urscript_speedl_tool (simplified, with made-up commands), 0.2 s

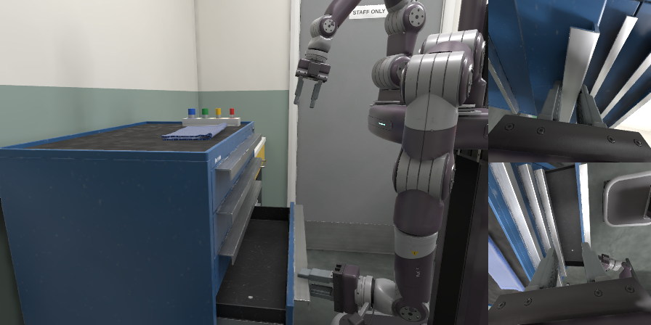R 187 24 975, -24 97 -4, 97 23 -11, 40. L 139 436 658, -88 9 47, -8 -100 4, 26. Base. Camera 1071, 0 21 98, 100 1 0

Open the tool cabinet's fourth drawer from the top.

right: speedl(in_tool([0.000, 0.000, 0.000, 0.00, 0.00, 0.00]), a=5)
right: rq_move(145)
left: speedl(in_tool([-0.062, -0.023, -0.207, 0.00, 0.00, 0.00]), a=5)
left: rq_move(255)
set_base([0.000, 0.000, 0.00])
